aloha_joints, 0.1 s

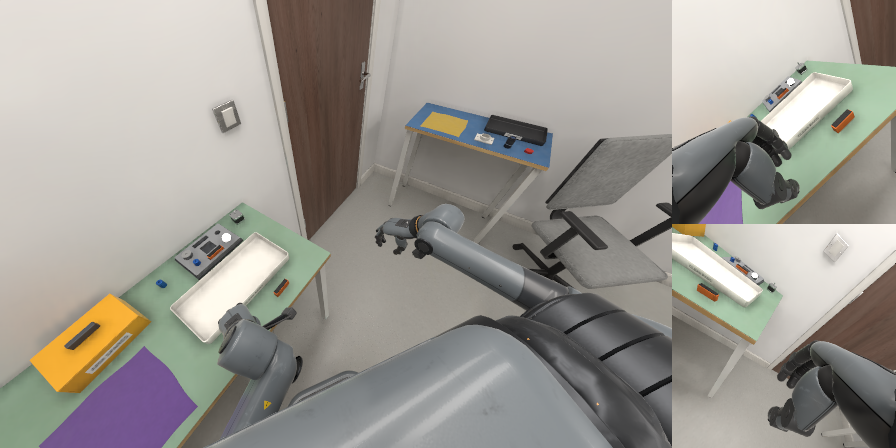R joints -22 56 -6 125 48 -48 -1, 433 -333 132, 0 -1 -100, 90 44 0, 37, tips 17 20 123, 26 74 125, 6 74 125, -13 40 66. L joints -21 19 -50 127 -38 -88 71, 344 115 128, -1 0 -100, -89 -46 1, 29, tips 17 -24 124, 26 -69 125, 6 -70 124, -13 -41 67. Torso joints 770. Base. Camera 122 -27 739, 59 -23 -78, -36 -93 0
[-0.367, 0.324, -0.878, 2.212, -0.668, -1.534, 1.241, 0.30, 0.017, -0.024, 0.124, 0.026, -0.069, 0.125, 0.006, -0.070, 0.124, -0.013, -0.041, 0.067, -0.393, 0.985, -0.112, 2.174, 0.841, -0.834, -0.019, 0.39, 0.017, 0.020, 0.123, 0.026, 0.074, 0.125, 0.006, 0.074, 0.125, -0.013, 0.040, 0.066, 0.770, 0.000, 0.000, 0.000]

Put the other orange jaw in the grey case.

[-0.371, 0.326, -0.882, 2.216, -0.672, -1.534, 1.243, 0.29, 0.017, -0.025, 0.123, 0.026, -0.069, 0.124, 0.006, -0.069, 0.125, -0.013, -0.041, 0.067, -0.399, 0.986, -0.108, 2.178, 0.840, -0.832, -0.019, 0.39, 0.017, 0.020, 0.123, 0.026, 0.074, 0.125, 0.006, 0.074, 0.124, -0.013, 0.040, 0.066, 0.770, 0.056, -0.001, -0.036]
